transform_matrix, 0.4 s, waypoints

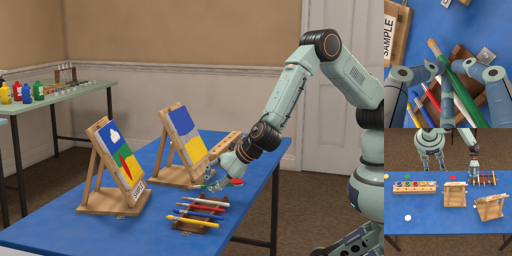R 542 270 62, 68 -18 -71, -69 17 -71, 11, tips 0 -13 146, 12 7 145, -12 6 146. Base. Camera 427 1634 608, 12 -96 -25, -99 -12 -1
matrix: -0.250 -0.687 0.682 0.542 -0.968 0.173 -0.180 0.270 0.006 -0.706 -0.708 0.062; gripper: 0.011; thumb: 0.000 -0.013 0.146; index: 0.012 0.007 0.145; middle: -0.012 0.006 0.146
base: 0.000 0.000 0.000

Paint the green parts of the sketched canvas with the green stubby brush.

matrix: -0.251 -0.687 0.682 0.542 -0.968 0.173 -0.181 0.270 0.006 -0.706 -0.708 0.071; gripper: 0.000; thumb: 0.000 -0.012 0.146; index: 0.009 0.006 0.144; middle: -0.010 0.006 0.145
